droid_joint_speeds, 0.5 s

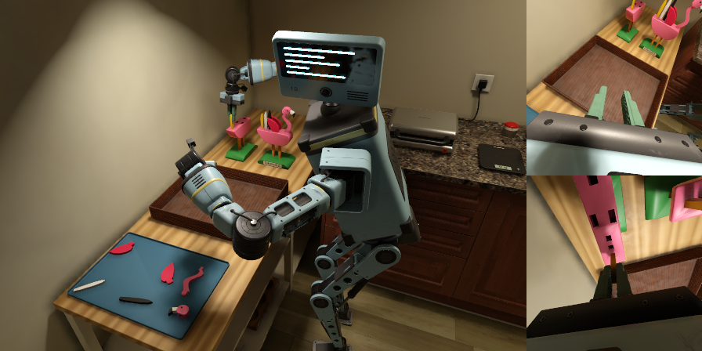R joints 140 49 -119 70 -61 81 119, 592 -382 236, 5 19 -98, -97 23 0, 9. L joints 112 59 -75 104 120 -61 142, 520 173 292, 15 -75 -64, -98 -19 0, 27. Torso joints 426. Base. Camera 55 1179 1010, 20 -80 -56, -97 -22 -3

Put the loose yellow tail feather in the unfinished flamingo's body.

[0.00, -0.01, 0.00, 0.00, 0.00, 0.00, 0.01, 1.00, 0.00, 0.00, 0.00, 0.00, 0.00, 0.00, 0.00, 0.75, 0.000, 0.000, 0.000, 0.000]
